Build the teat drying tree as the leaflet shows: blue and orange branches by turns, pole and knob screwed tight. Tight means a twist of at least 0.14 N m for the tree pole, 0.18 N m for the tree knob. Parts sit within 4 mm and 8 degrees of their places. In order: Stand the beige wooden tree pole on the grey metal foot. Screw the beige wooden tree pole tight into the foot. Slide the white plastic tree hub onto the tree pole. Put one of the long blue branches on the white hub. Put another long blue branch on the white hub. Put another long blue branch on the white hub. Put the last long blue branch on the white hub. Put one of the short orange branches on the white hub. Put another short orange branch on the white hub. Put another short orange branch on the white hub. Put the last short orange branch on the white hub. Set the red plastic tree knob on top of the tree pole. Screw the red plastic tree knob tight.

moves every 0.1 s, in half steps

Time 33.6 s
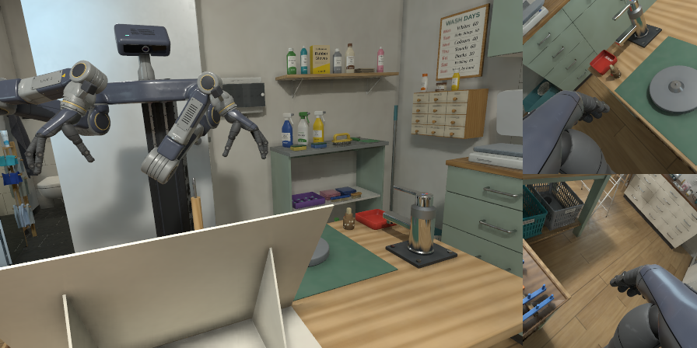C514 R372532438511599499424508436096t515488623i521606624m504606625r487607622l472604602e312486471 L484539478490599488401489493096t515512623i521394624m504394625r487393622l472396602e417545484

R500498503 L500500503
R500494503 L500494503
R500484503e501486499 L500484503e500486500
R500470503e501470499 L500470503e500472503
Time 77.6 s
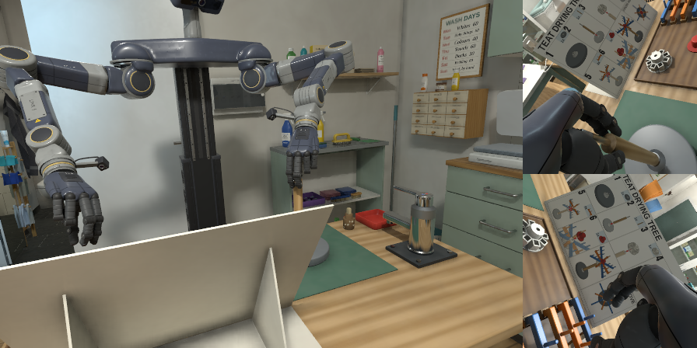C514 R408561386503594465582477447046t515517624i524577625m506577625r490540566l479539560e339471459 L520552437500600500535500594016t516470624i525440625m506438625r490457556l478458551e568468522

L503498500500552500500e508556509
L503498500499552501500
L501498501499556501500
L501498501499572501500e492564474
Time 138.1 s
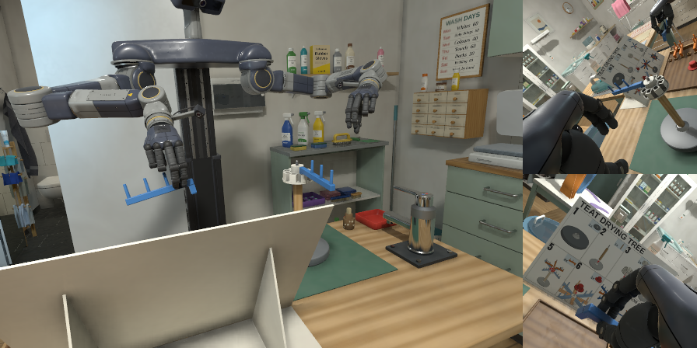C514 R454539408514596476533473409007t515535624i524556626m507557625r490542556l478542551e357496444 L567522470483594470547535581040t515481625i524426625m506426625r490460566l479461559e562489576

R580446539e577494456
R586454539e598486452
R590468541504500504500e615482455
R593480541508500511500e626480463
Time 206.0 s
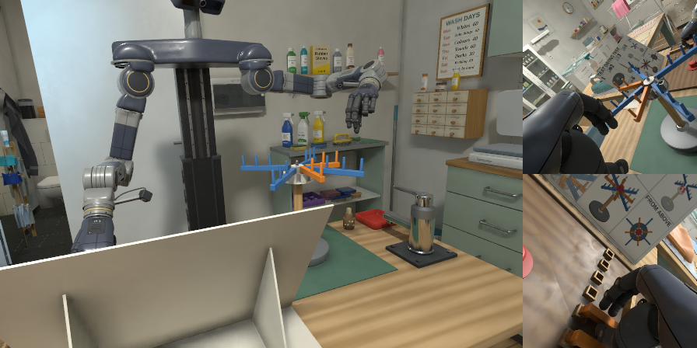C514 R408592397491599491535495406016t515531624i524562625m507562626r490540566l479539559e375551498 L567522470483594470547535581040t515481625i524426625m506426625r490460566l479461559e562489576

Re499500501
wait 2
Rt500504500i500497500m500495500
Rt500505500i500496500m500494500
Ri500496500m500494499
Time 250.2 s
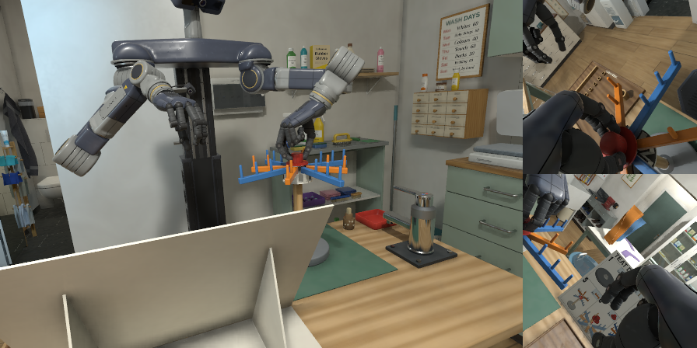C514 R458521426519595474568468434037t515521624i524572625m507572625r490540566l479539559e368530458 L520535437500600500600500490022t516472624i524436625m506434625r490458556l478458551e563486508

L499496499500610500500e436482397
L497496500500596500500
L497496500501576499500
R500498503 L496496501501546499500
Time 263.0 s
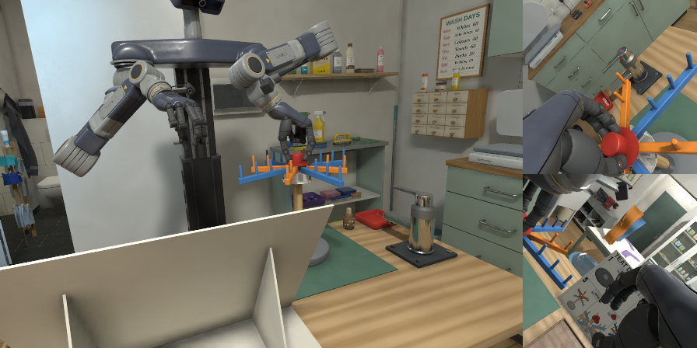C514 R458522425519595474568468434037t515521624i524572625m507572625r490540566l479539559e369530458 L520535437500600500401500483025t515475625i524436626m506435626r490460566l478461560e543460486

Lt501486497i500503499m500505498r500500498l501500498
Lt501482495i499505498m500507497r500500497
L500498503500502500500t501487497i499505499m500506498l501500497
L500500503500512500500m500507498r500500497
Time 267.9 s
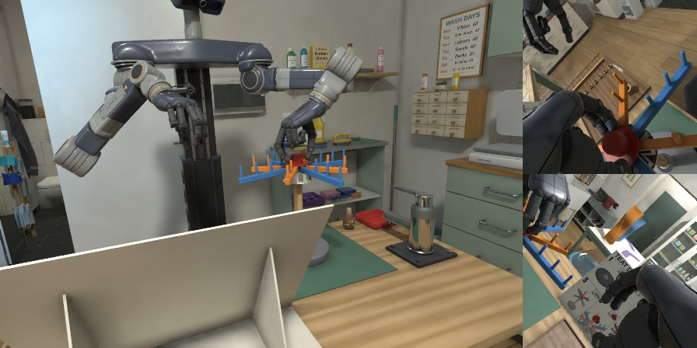C514 R458522425519595474568468434037t515521624i524572625m507572625r490540566l479539559e369531458 L521535437501600500598499521038t515480625i524426625m506426625r490460561l478460556e565485512

L497498503499396501500r500500504l500500502
L497500503500406500500r500500502e519452562
L497500503500416500500r500500502e508424540
L499500501500422500500r500500501l501500501
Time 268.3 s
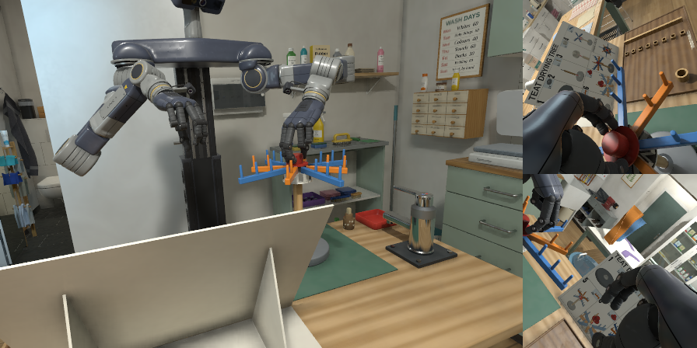C514 R458521426519595474568468434037t515521624i524572625m507572625r490540566l479539559e369530458 L520535437500600501560499580039t515480625i524426625m506426625r490460565l478460558e569474526

L499500501500428500500e491434503
L497500503500434500500e494472494
L497500503500436500500l500501501e500514489
L499498501499428499500e498528472
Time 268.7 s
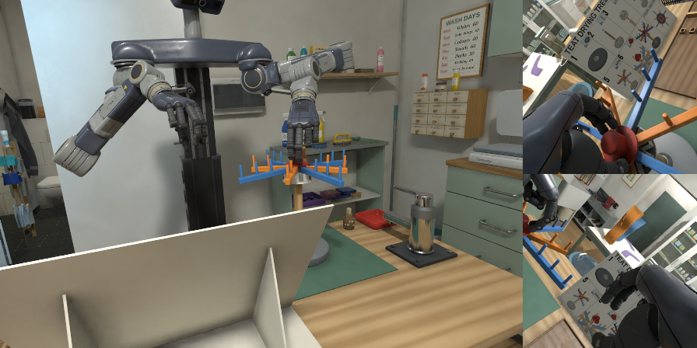C514 R458522425519595474568468434037t515521624i524572625m507572625r490540566l479539559e369530458 L520535437500600501514499599039t515480625i524426625m506426625r490460566l479461559e568467526

L500498500499420499500
L500498500499414499500e478498432
L497498500500404500500
L499498499501396499500e455498399
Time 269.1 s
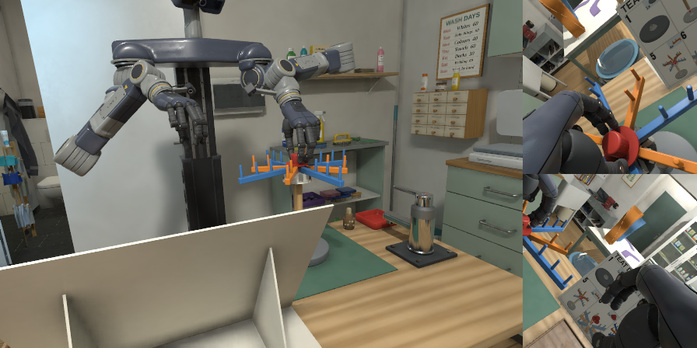C514 R458521425519595474568468434037t515521624i524572625m507572625r490540566l479539559e369530459 L520535437499600500451500587039t515480625i524426625m506426625r490460566l479461560e565469513

L500500500501392499500
L500498503501392499500e440512405
L499498504503394497500e436498414
L499500504503402497500e429464427
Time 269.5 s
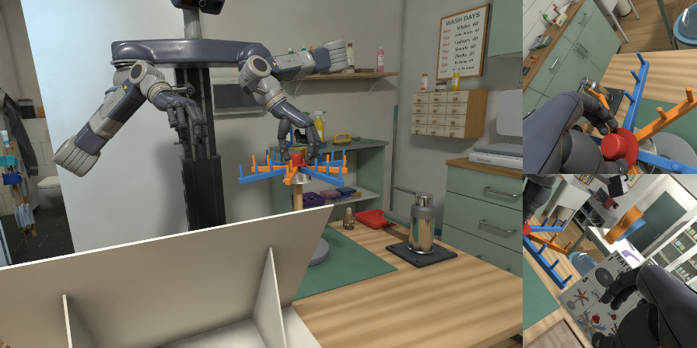C514 R458522425519595474568468434037t515521624i524572625m507572625r490540566l479539559e369530458 L520535436499600499403499526039t515480625i524426625m506426625r490460566l479461560e553470493

L499498504503420497500e440452450
L499496504501446499500e455462468
L499498504501474501500
hold
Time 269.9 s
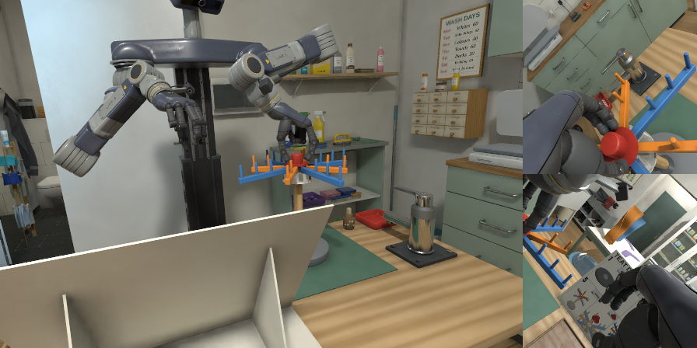C514 R457522425519595474568468434037t515521624i524572625m507572625r490540566l479539559e369530458 L520535437500600500401500483039t515480625i524426625m506426625r490460566l479461560e544462486

hold
hold
hold
hold
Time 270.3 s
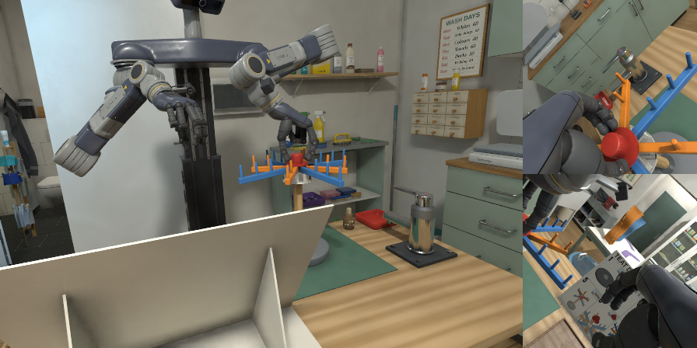C514 R458522425519595474568468434037t515521624i524572625m507572625r490540566l479539559e369530458 L520535437500600500401500483039t515480625i524426625m506426625r490460566l479461560e544462486

L499500501
hold
L500500503
hold
L500500503
Lt500496500i500504500m500503500
Lt500494500i500505500m500505500
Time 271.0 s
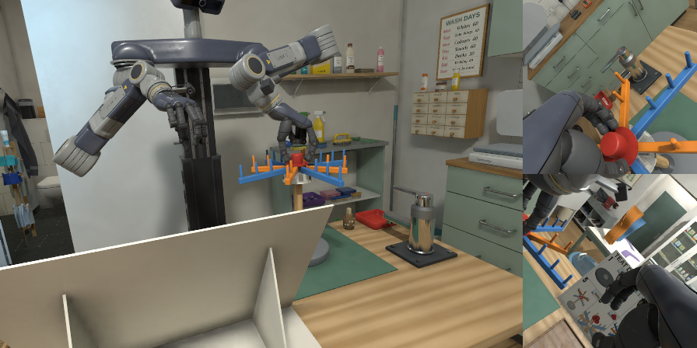C514 R458522425519595474568468434037t515521624i524572625m507572625r490540566l479539559e369530458 L520535437500600500401500483037t515479625i524427625m506427625r490460566l479461560e544463486

Li500505500m500505500
Lt500495500i500505500m500505500
Lt500495500i500505500m500505500
Lt499500500i500505500m500505500
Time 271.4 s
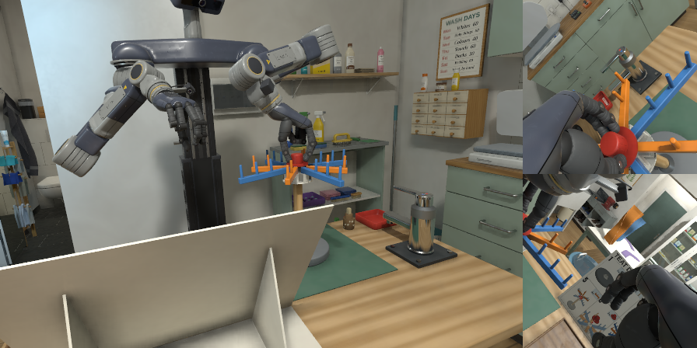C514 R457522425519595474568468434037t515521624i524572625m507572625r490540566l479539559e369530458 L520535437500600500401500483025t515474625i524434625m506433625r490460566l479461560e544463486

Li500505500m501500500
Lt500495498i499502499m500502499
Lt501487497i499503499m500504498r500500498l500499498
Lt501482495i499505498m500507497r500500497l501500497
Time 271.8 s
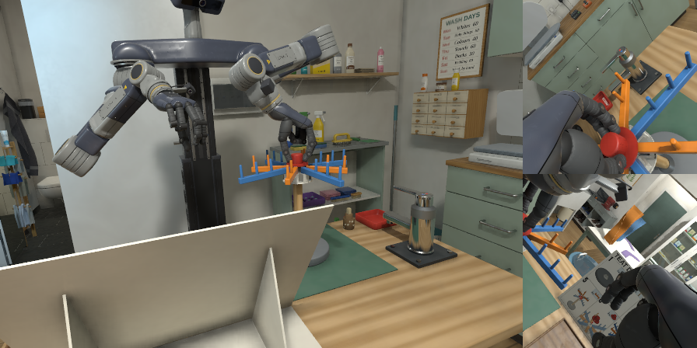C514 R458522425519595474568468434037t515521624i524572625m507572625r490540566l479539559e369530458 L520535437500600500401500483024t515474624i524436625m506434625r490460566l478461559e544463486

Lt501486497i499505499m500505498l501499497
L500498503499512499500r500500497l501499497
L500498503499528499500m500506498r500500497e508486511
L503500503500560500500i499506498l500500498
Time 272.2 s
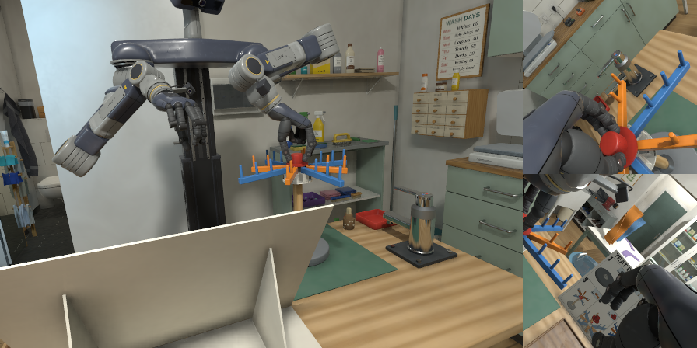C514 R457522425519595474568468434037t515521624i524572625m507572625r490540566l479539559e369530458 L520535437500600500400500493023t516472624i524435626m506434625r490460562l479460555e544461487

L503500503500592500500r500500497l500500498e540470553
L501500504499606501500t500486496l500500498
L501500504500610503500t501484496i499507498m499507498r500499497l500499498e567508586
L500500503501610501500t500483495l500499498e578544597
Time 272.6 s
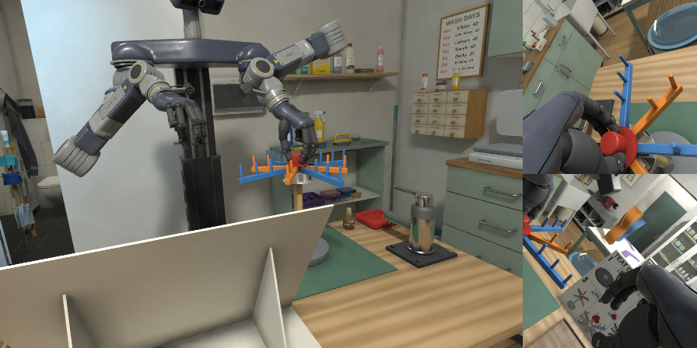C514 R457521425519595474568468434037t515521624i524572625m507572625r490540566l479539559e369531458 L520535437500600501422499563022t516472624i524435625m506434625r490460559l479460553e556458502

L500500503499610501500
L500498503499600501500r499499499l500499499e550540594
L500498503499586501500l500499499
L501500501499578501500
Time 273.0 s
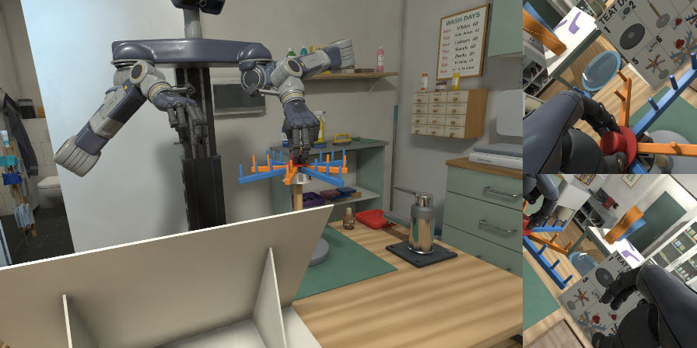C514 R458522425519595474568468434037t515521624i524572625m507572625r490540566l479539559e369531458 L520535437500600501486499599022t516472624i524435625m506434625r490458557l478458551e567466521

L501498501499574501500i499508498r500499499e511514537
L500498500499568501500
L500498500499566501500
L500498500500570503500
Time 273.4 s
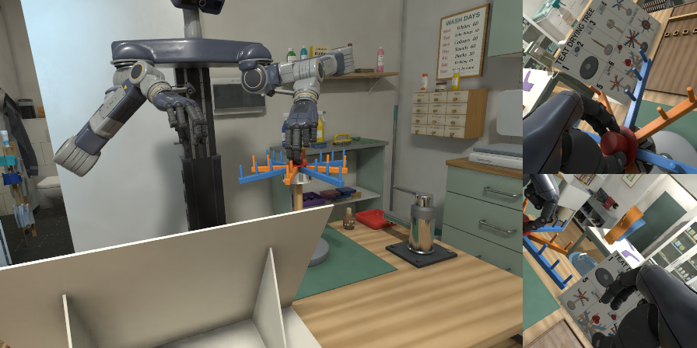C514 R458521425519595474568468434037t515521624i524572625m507572625r490540566l479539559e369530458 L520536437501600500538499593022t516472624i524435625m506434625r490458556l478458551e569472527

L500498500500574503500
L500496500500578503500e495558472
L500498500501590501500
L500498500500602500500t499485496m500508497e474538422
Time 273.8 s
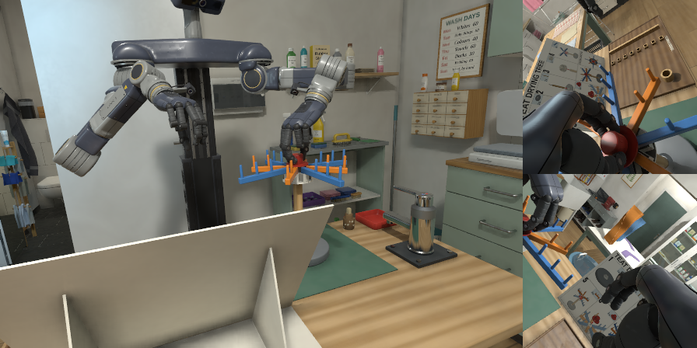C514 R458521425519595474568468434037t515521624i524572625m507572625r490540566l479539559e369531458 L520536437501600500584499555022t516472624i524435626m506434625r490458556l478458551e568484521

L500496500500610500500e463518405
L499496499501612501500e452500396
L499498499501610501500
L499496501501608501500e435484399
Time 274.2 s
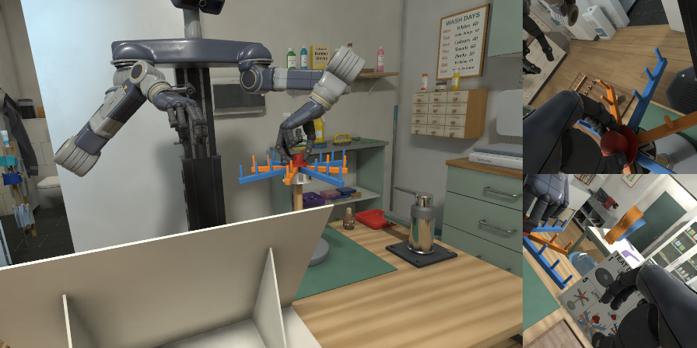C514 R458522425519595474568468434037t515521624i524572625m507572625r490540566l479539559e369530458 L520536437500600500597500476022t516471624i524435626m506434625r490458556l478458551e559486501

L499496501501592501500
L499496501501570499500
L499496501501540499500
hold
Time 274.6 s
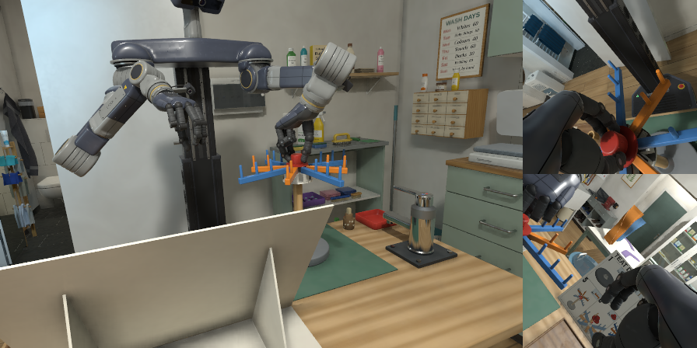C514 R457522425519595474568468434037t515521624i524572625m507572625r490540566l479539559e369530459 L520536437500600500572500431022t516471624i524435626m506434625r490458556l478458551e550484489

L499496501500502500500t498485496i499509497
hold
Lt498488497i499507498m500506498
Lt500495499i499502500m500503499
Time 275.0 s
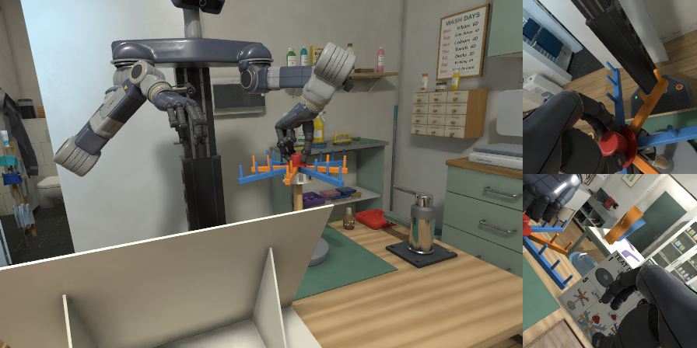C514 R458521425519595474568468434037t515521624i524572625m507572625r490540566l479539559e369530459 L520536437500600500571500430022t515471624i524435625m506434626r490458556l478458551e550484489

Lt501501500i500499500m500499500
L499498501500494500500t501502500i500498500m500498500
L497498503500486500500t500503500i500497500m500497500e506494503
L497498503500470500500t500504500i499496500m500497500
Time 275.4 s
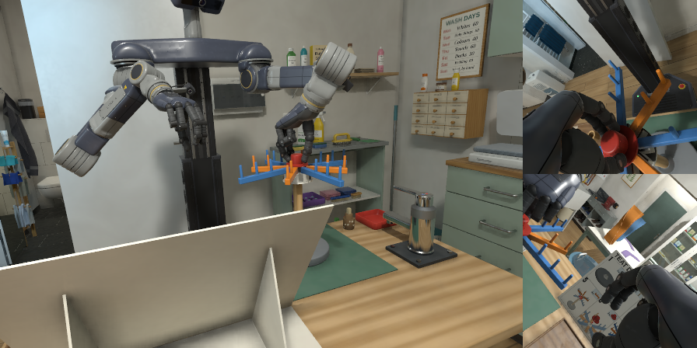C514 R458522425519595474568468434037t515521624i524572625m507572625r490540566l479539559e369531458 L520536437500600500574500433027t516474625i524432626m506431626r490458556l478458551e551483490

L500498503500452500500t500506500i499494500m500495500r500502503l500500502
L500498503500428500500t500505500r500502506l501502505
L499498504500406500500t499503500r500502506l501503505e553516577
L500500506500396500500m501499500r500500503l501502505e554510590
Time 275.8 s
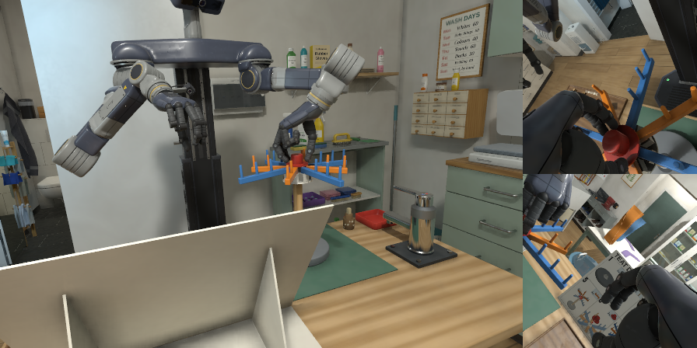C514 R458522425519595474568468434037t515521624i524572625m507572625r490540566l479539559e369530458 L520536436501600500598499479038t516479625i523426626m506427626r490460561l479460555e559486502

L500498506500394500500r500500502l500500503e548504595
L497498503499394501500r500500502l500500502e539494588
L497498503499394501500r500500502l500500502
L499500501499404501500i500501500r500500502e520456564
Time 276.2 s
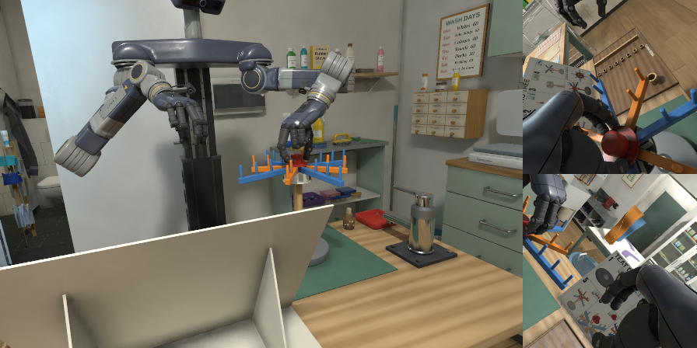C514 R458521426519595474568468434037t515521624i524572625m507572625r490540566l479539559e369531458 L521535437501600501583499556038t515480625i523426626m507426626r490460564l478461558e568484521

L497500503500416500500r500500502e508424537
L497500503499422499500
L497500503499428499500
L497498503500434500500e493460493
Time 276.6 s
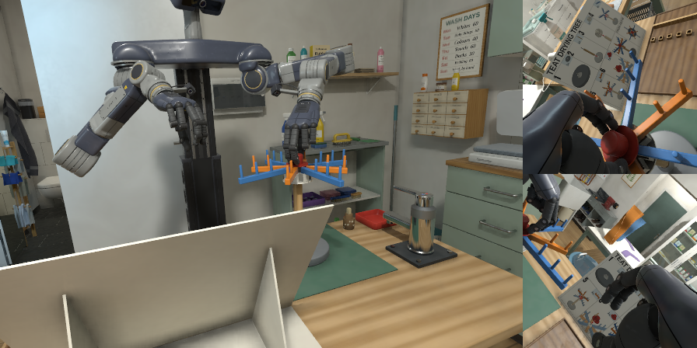C514 R458522425519595474568468434037t515521624i524572625m507572625r490540566l479539559e369531458 L521536437501600500538499593038t515480625i523427626m507426626r490460566l479461559e568467527

L497500503500436500500e500506489
L499500501500430500500
L500498500500426500500
L499496499499422499500
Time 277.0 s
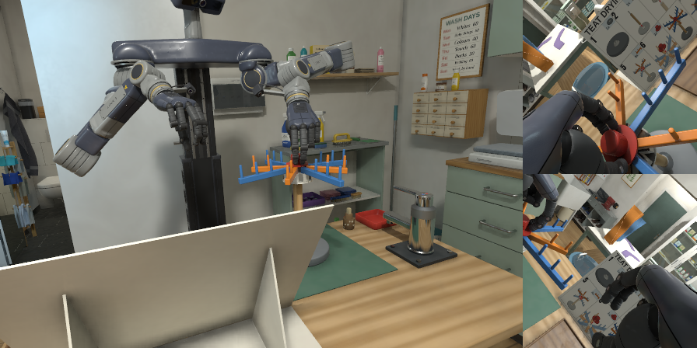C514 R458521425519595474568468434037t515521624i524572625m507572625r490540566l479539559e369531458 L520536437500600501487499599038t515480625i523427626m507426626r490460566l479461559e567467522

L499498499499410499500
L500498500500398500500e462506406
L500498500500394500500e449506399
L499500501501392499500
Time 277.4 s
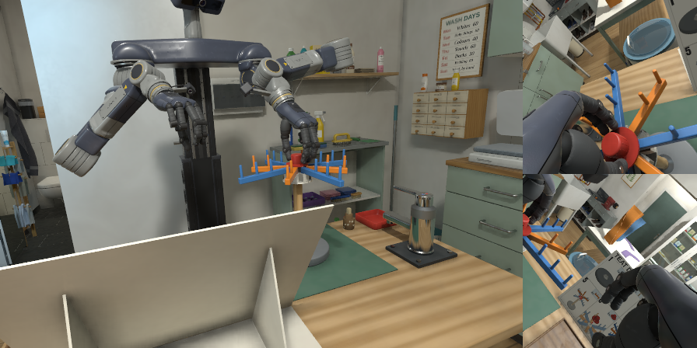C514 R458521425519595474568468434037t515521624i524572625m507572625r490540566l479539559e369530458 L520535436499600500425500566038t515480625i523427626m507426626r490460566l479461559e560467504

L499500504503392497500e437512410
L497500506503398497500e432478424
L499500504501414499500e434452444
L499498504501436499500e448456464
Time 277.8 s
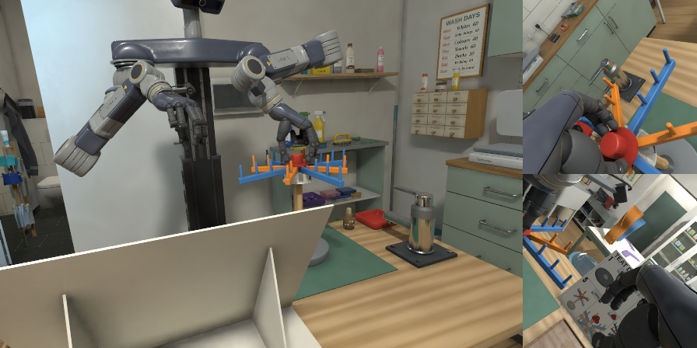C514 R458522425519595474568468434037t515521624i524572625m507572625r490540566l479539559e369530458 L520536437500600500400500498038t515480625i523427626m507426626r490460566l479461559e546464488

L500496503500466500500e472478483
L500498503
hold
hold
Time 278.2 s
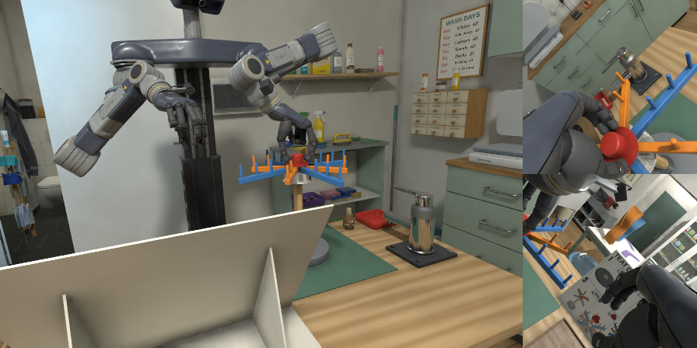C514 R457521425519595474568468434037t515521624i524572625m507572625r490540566l479539559e369531458 L520536437500600500401500483038t515480625i523427626m507426626r490460566l479461559e543461486

Lt500494500i500506500m500506500
hold
Li500507500m500506500
Lt500495500i500507500m500506500
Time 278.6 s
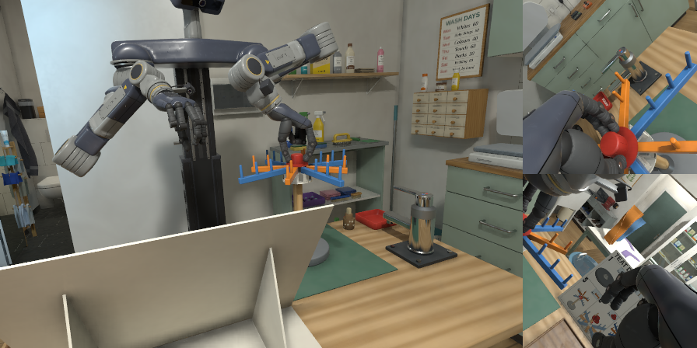C514 R457522425519595474568468434037t515521624i524572625m507572625r490540566l479539559e369531458 L520536437500600500401500483027t515475625i523433626m507432626r490460566l479461559e543461486

Lt500500499i500507500m500506500
Lt500498499i500502499m500502499
Lt501491498i499504498m500503498r500500499l500500499
Lt501484496i499505497m499505497r500500497l500500497
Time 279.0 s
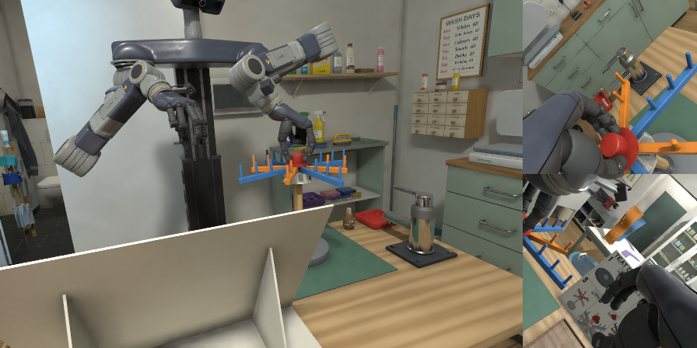C514 R458522425519595474568468434037t515521624i524572625m507572625r490540566l479539559e369531458 L520536437500600500401500483025t515475624i524436626m507435626r490460566l478461559e543461486

L499498501500502500500t501481495i499508497m499507497l501500497
L500498503500514500500t501483496i499508498r500500497
L500498503500534500500r500500497l501499498e513486516
L500498503501568501500l501500498
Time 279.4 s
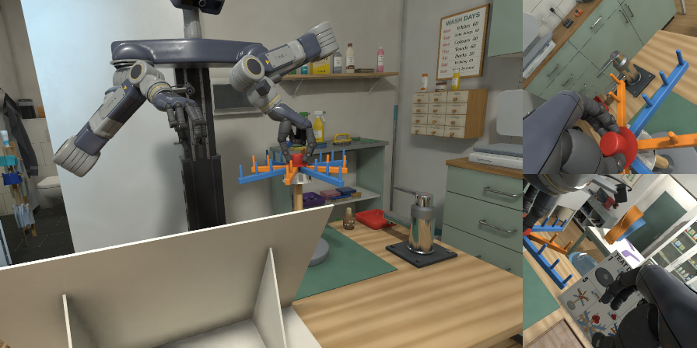C514 R457522425519595474568468434037t515521624i524572625m507572625r490540566l479539559e369531458 L520536437500600500400500496023t515473624i524436625m506435625r490460562l479460556e544460488

L501498504501596501500r500500497l500500498e543470556
L501498504499608501500r500500497l500500498e563492576
L501500504499608501500e574528587
L500500503499604501500r500499498l500499498e574544596
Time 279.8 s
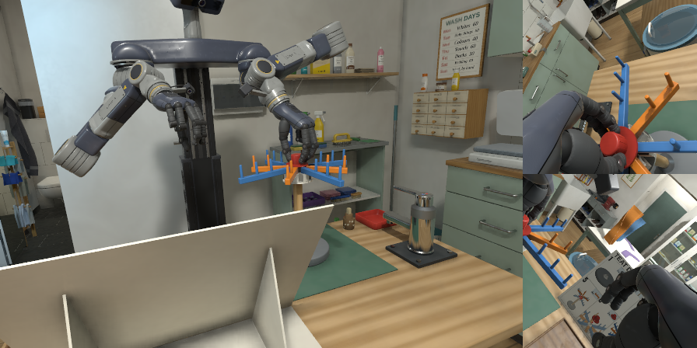C514 R457522425519595474568468434037t515521624i524572625m507572625r490540566l479539559e369531458 L520536437500600501425499566023t516473624i524436626m506435625r490460559l479460553e557459503

L500498503499602501500e565556598
L500498503499592501500
L500498503499584501500t500484495i499509497r500499499l500499499
L500498503500578503500
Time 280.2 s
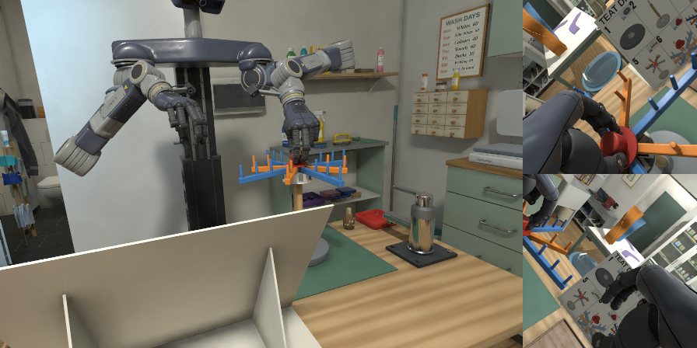C514 R458522425519595474568468434037t515521624i524572625m507572625r490540566l479539559e369530459 L520536437501600501486499599022t516473624i524436626m506435625r490459557l478459552e567467521

L500498503500574503500
L501498501499570501500t499485496r499499499
L501498501499568501500
L501498501500570503500e503546497
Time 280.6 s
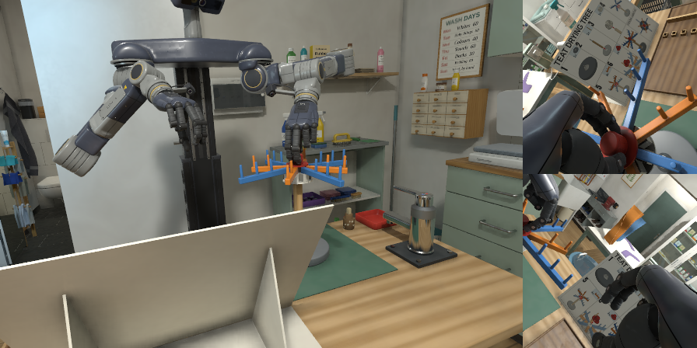C514 R458522425519595474568468434037t515521624i524572625m507572625r490540566l479539559e369530459 L520536437501600500539499592022t515473624i524436625m506435625r490458556l478458551e570473527

L500496500500574503500
L500496500500578503500e495552469
L500496500500592503500
L500496500500604500500e473538418
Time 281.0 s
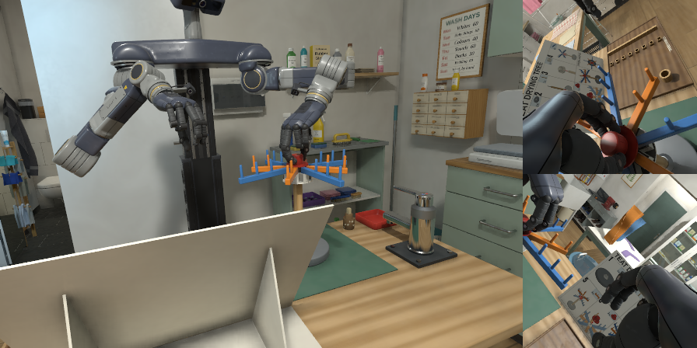C514 R458522425519595474568468434037t515521624i524572625m507572625r490540566l479539559e369531458 L520536437501600500585499553022t515472624i524436625m506435625r490458556l478458551e568484521

L500496500501610501500
L500496500501610501500e452498396
L500496500501610501500
L500496500501608501500e435484404
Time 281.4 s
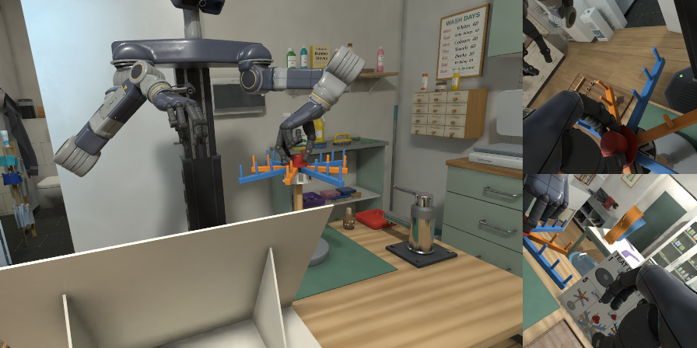C514 R458521425519595474568468434037t515521624i524572625m507572625r490540566l479539559e369531458 L520536437500600500596500474022t515472624i524435625m506434625r490458556l478458551e559485501

L499496501501590501500
L499496501501566499500
L499494501501536499500
hold
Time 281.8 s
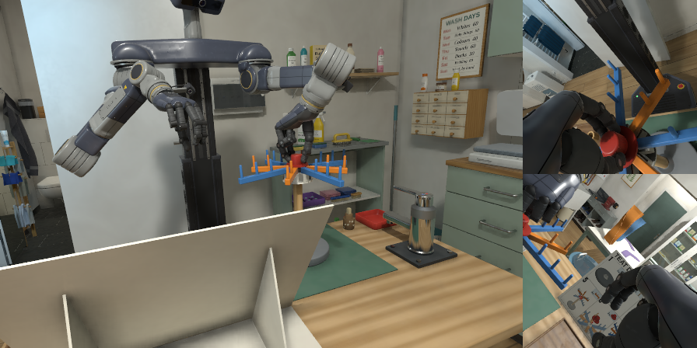C514 R458522425519595474568468434037t515521624i524572625m507572625r490540566l479539559e369531458 L520536437500600500572500430022t515472624i524435625m506434625r490458556l478458551e550483489

L499496501500502500500
hold
hold
Lt499489497i498508498m500506498r500499500
L499496501503498500500t500496499i499503499m500502499
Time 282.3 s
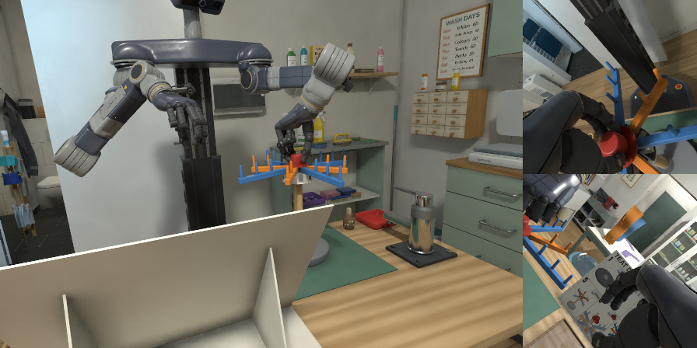C514 R458521425519595474568468434037t515521624i524572625m507572625r490540566l479539559e369531458 L520536437500600500571500429023t515472624i524435625m506434625r490458556l478458551e550483489

L499496501501492501500t500501500i500499500m500499500r500501500
L499496501500484500500t500502500i501498500m500498500r500501500
L499496501500468500500t500503500i500497500m500497500e517496517
L497498503500450500500t500504500i500496500m500496500
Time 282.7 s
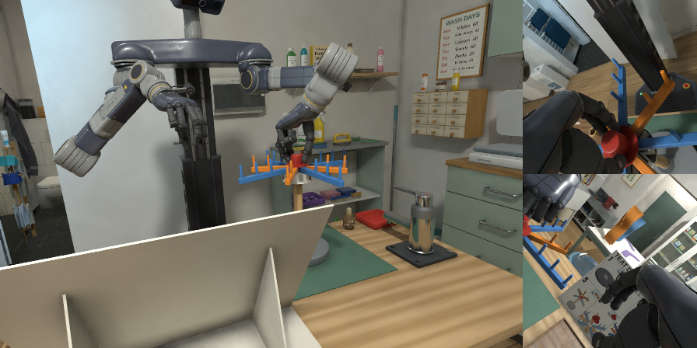C514 R458522425519595474568468434037t515521624i524572625m507572625r490540566l479539559e369531458 L520536436500600500579500439027t515474624i525432626m506431626r490458556l478458551e552483491

L499498504501428499500t500506500i499493500m500495500r500501504l501502502
L499500504500408500500i500495500l500501503e551518576
L500498503500400500500i500498500r500501507l500502506
L500498506500398500500t500501500e546502587
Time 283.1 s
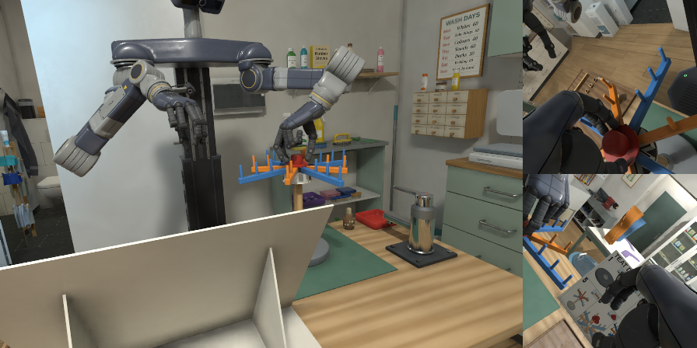C514 R458521425519595474568468434037t515521624i524572625m507572625r490540566l479539559e369530459 L520536437501600501600499498038t515480624i524426626m506427626r490460561l478460555e562486507

L499500504499398501500r500500504l500500503
L497500503499400501500r500500502l501500502e530476580
L496498501500406500500r500500502
L499498501500414500500e509432541
